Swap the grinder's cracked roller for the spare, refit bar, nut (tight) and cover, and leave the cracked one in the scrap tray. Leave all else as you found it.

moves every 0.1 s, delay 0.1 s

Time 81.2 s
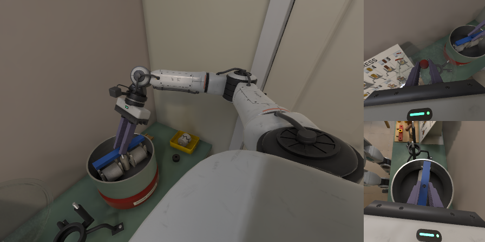C538 R446602338465585460425500566025e544548353 L409574270467580550583500556028e399555179

R500506500
R500505500
R500505500
R500506500
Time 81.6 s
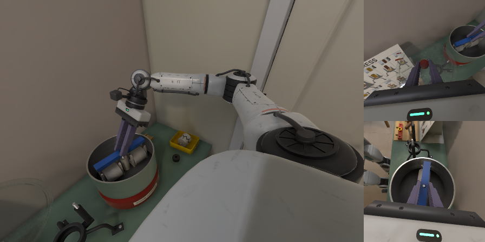C538 R446604338465585460425500566025e544548353 L409574270467580550583500556028e399555179

R500506500
R500505500
R500505500
R500505500
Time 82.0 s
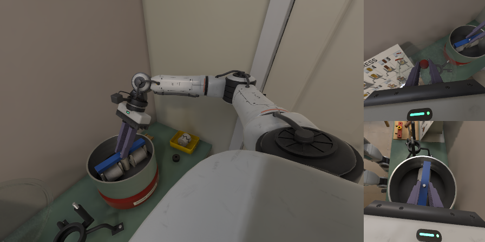C538 R446607338465585460425500566025e543549353 L409574270467580550583500556028e399555179

R500506500
R500506500
R500505500
hold
